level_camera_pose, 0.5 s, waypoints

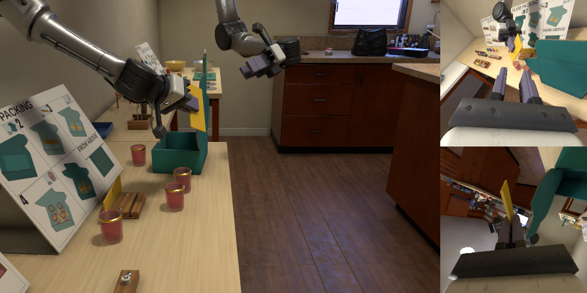R -69 218 892, 67 47 58, -74 52 43, 3. L 83 148 1033, -74 23 -63, -42 57 71, 26. Base. Camera 1256, 0 35 94, 100 -1 0
R483555473567547558426552543003 L521537508426523437458557571026 B500500500

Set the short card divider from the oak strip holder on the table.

R499543485575501566443551565000 L513537501424501435444550566026
